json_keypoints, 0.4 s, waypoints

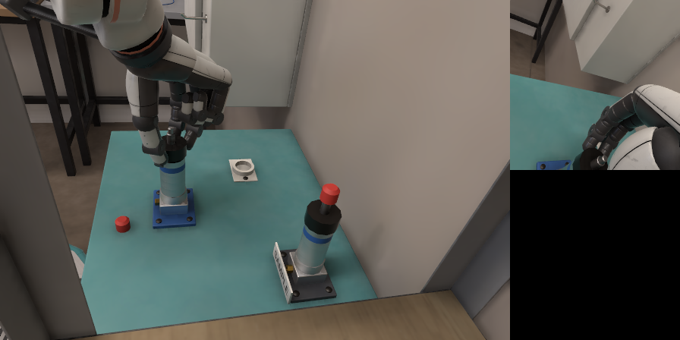R 580 -123 137, 0 1 -100, 40 92 0, 36, tips 21 37 176, 34 94 177, 8 94 177, -14 60 80, -31 60 72. Camera 663 -579 450, 8 79 -61, 99 -2 11
{"arm": {"points": [579.8, -123.6, 256.7, 568.5, -148.5, 136.6, 590.6, -97.5, 136.8], "thumb": [20.9, 37.0, 176.2], "index": [33.7, 93.8, 177.5], "middle": [8.2, 94.0, 177.2], "ring": [-14.5, 59.9, 79.7], "little": [-31.2, 59.7, 72.2]}}

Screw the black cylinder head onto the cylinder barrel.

{"arm": {"points": [577.8, -122.3, 256.0, 561.6, -132.0, 135.8, 597.2, -112.2, 136.3], "thumb": [23.3, 65.2, 168.0], "index": [31.8, 80.5, 174.0], "middle": [8.3, 80.8, 172.2], "ring": [-14.7, 59.7, 79.7], "little": [-30.4, 59.4, 72.4]}}
